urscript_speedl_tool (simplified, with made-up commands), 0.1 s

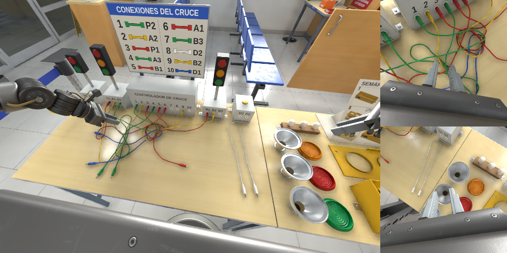R 431 320 250, -25 91 34, 81 0 59, 26. L -360 515 449, 44 84 33, 60 0 -80, 25. Base. Camera 617, 0 78 62, 100 0 0

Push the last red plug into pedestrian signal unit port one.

right: speedl(in_tool([0.000, 0.000, 0.000, 0.00, 0.00, 0.00]), a=5)
right: rq_move(195)
left: speedl(in_tool([0.104, 0.240, 0.075, -0.37, -0.01, 0.70]), a=5)
left: rq_move(198)
set_base([0.000, 0.000, 0.00])
